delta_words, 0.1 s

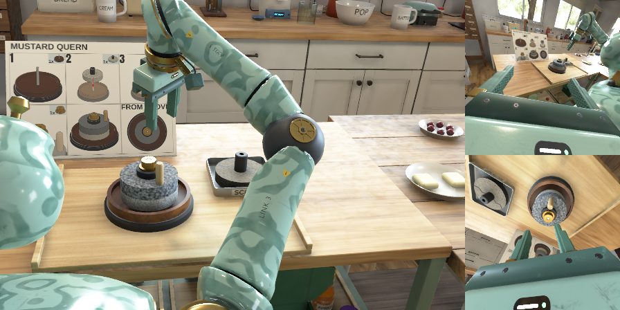R -112 360 842, -8 96 27, -58 18 -80, 46. L -547 324 387, 38 7 92, 92 4 -38, 110. Base. Camera 1457, 3 46 89, 100 -6 0

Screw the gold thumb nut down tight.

R right 21 up 11 near 18 tipaway 5 tipleft 2 L right 0 tipaway 0 B500500500
